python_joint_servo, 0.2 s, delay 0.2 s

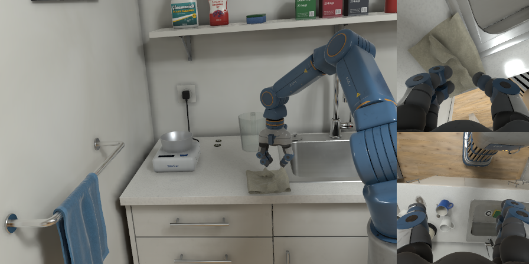R joints -21 -2 -11 105 -20 81 -75, 357 -221 1279, 0 0 -100, 0 100 0, 115, tips 0 -72 116, 15 70 117, -15 70 117. L joints -15 58 -63 84 39 55 20, 518 375 992, 1 1 -100, -38 -92 -1, 30, tips 0 27 116, 15 -25 117, -15 -25 117. Torso joints 261. Camera -790 423 1514, 94 15 -30, 13 -99 -8
right.servo_j([-0.374, -0.033, -0.185, 1.832, -0.354, 1.421, -1.314])
right.gripper.move(0.115)
right.move_thumb(0.000, -0.072, 0.116)
right.move_index(0.015, 0.070, 0.117)
right.move_middle(-0.015, 0.070, 0.117)
left.servo_j([-0.264, 1.016, -1.102, 1.460, 0.680, 0.953, 0.345])
left.gripper.move(0.030)
left.move_thumb(0.000, 0.027, 0.116)
left.move_index(0.015, -0.025, 0.117)
left.move_middle(-0.015, -0.025, 0.117)
torso.move(0.261)

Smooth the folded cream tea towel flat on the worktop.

right.servo_j([-0.374, -0.033, -0.185, 1.832, -0.354, 1.422, -1.314])
left.servo_j([-0.222, 0.922, -1.006, 1.457, 0.537, 0.940, -0.165])
left.gripper.move(0.031)
left.move_index(0.015, -0.026, 0.117)
left.move_middle(-0.015, -0.025, 0.118)
